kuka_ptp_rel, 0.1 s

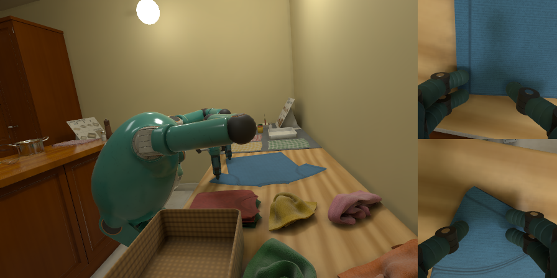R joints 117 53 -71 139 96 -89 23, 314 -68 813, 0 0 -100, 2 100 0, 39, tips 0 -29 145, 12 27 146, -12 27 146. L joints 98 83 -57 133 -84 91 -17, 397 216 809, 0 0 -100, -3 -100 0, 39, tips 0 29 145, 12 -28 146, -12 -28 146. Torso joints 322. Base. Camera 301 -1035 1156, 0 98 -18, 99 -2 -12

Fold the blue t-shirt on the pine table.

R: GRIP(39.8)
L: PTP_REL {A1 -0.15, A2 -0.03, A3 -0.06, A4 0.02, A5 -0.19, A6 -0.10, A7 0.01}
L: GRIP(39.2)
